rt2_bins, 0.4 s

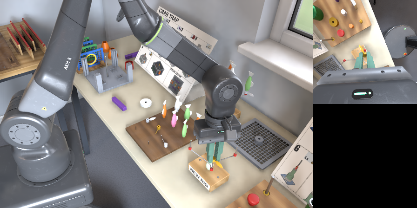R 504 -203 937, -2 -12 -99, -99 16 0, 10. Base. Camera 168 -626 1548, 28 72 -64, 93 -36 1

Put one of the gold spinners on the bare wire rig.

0 128 127 125 128 128 128 238 128 128 128
